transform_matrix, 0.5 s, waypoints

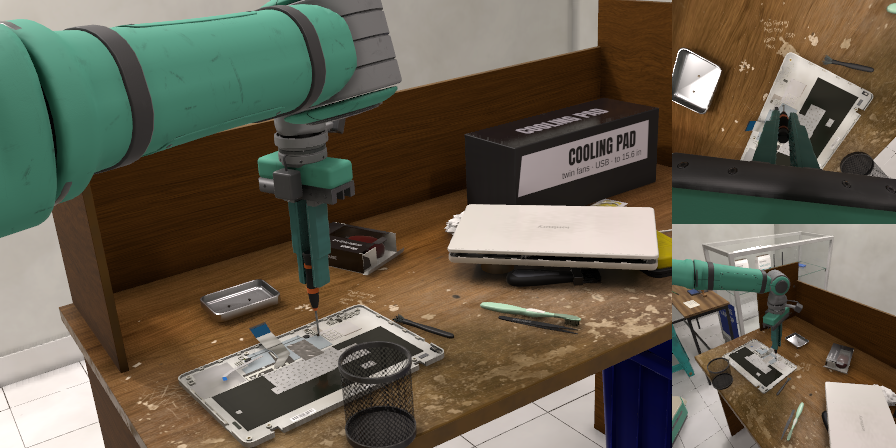R 811 7 849, -3 1 -100, -41 -91 0, 14. Camera -182 -339 1323, 89 28 -36, 26 -96 -9
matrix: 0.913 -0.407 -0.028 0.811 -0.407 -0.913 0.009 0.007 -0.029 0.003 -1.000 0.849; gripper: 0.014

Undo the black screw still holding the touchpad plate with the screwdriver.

matrix: 0.739 0.673 -0.020 0.810 0.673 -0.740 -0.019 0.011 -0.027 0.000 -1.000 0.847; gripper: 0.005
